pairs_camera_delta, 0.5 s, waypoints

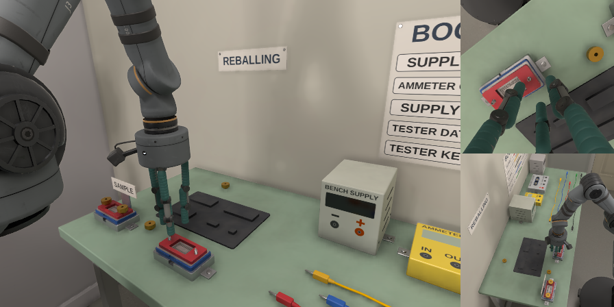R -122 144 589, 4 95 31, -87 -12 47, 38. Base. Camera 384, -4 -95 -31

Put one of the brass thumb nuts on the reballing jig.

position x=-43 y=-13 z=+42 rotation rx=-2.4 ry=-51.8 rz=-17.1 grip=+1 | base forward=+0 left=+0 turn_left=+0.0
